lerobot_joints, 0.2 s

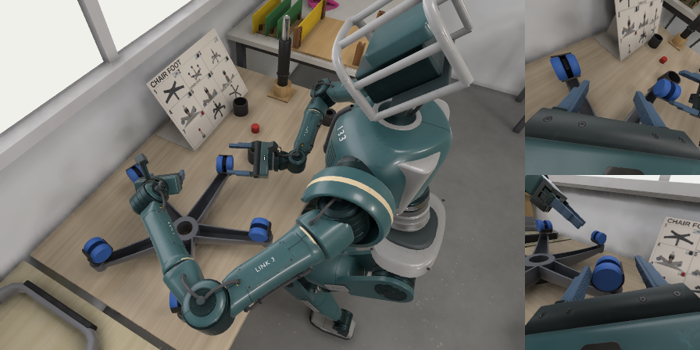R joints 52 25 -102 115 -45 -74 -106, 444 38 149, 91 40 -1, 38 -84 40, 78. L joints 68 61 -73 94 -68 42 -38, 560 212 189, 42 -68 -59, -83 -56 6, 80. Torso joints 231. Base. Camera 39 607 955, 28 -54 -79, -89 -46 0
{"right_j1.pos": 52.3, "right_j2.pos": 24.7, "right_j3.pos": -101.7, "right_j4.pos": 115.4, "right_j5.pos": -44.6, "right_j6.pos": -73.6, "right_j7.pos": -105.9, "right_grip.pos": 71, "left_j1.pos": 67.5, "left_j2.pos": 61.4, "left_j3.pos": -73.1, "left_j4.pos": 94.0, "left_j5.pos": -67.9, "left_j6.pos": 42.4, "left_j7.pos": -38.2, "left_grip.pos": 73, "t1.pos": 230.6, "forward.pos": 0.0, "left.pos": 0.0, "turn_left.pos": 0.0}

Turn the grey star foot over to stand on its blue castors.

{"right_j1.pos": 53.0, "right_j2.pos": 31.0, "right_j3.pos": -100.7, "right_j4.pos": 124.1, "right_j5.pos": -41.8, "right_j6.pos": -78.6, "right_j7.pos": -106.8, "right_grip.pos": 74, "left_j1.pos": 71.5, "left_j2.pos": 59.8, "left_j3.pos": -77.5, "left_j4.pos": 94.1, "left_j5.pos": -79.6, "left_j6.pos": 38.4, "left_j7.pos": -21.8, "left_grip.pos": 73, "t1.pos": 230.6, "forward.pos": 0.0, "left.pos": 0.0, "turn_left.pos": 0.0}
